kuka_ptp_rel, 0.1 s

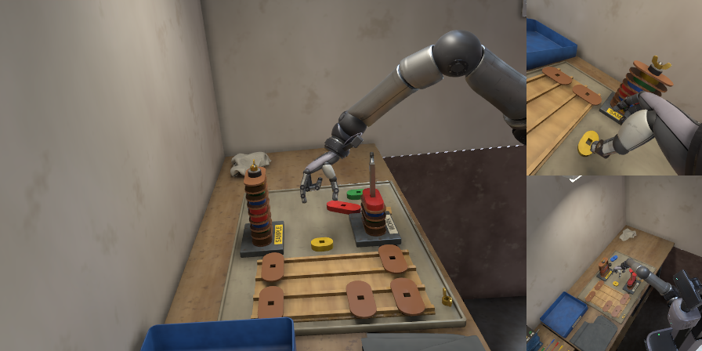R joints 137 18 -62 99 97 -50 -72, 417 -521 142, 29 29 -91, 71 -71 0, 42, tips 12 2 104, 12 76 105, 5 37 62, -8 34 55. Torso joints 735. Base. Camera 1143 164 622, -59 -72 -38, -74 66 -11

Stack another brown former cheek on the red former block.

PTP_REL {A1 -2.07, A2 -1.00, A3 2.17, A4 -2.79, A5 0.09, A6 1.86, A7 3.12}
GRIP(41.4)
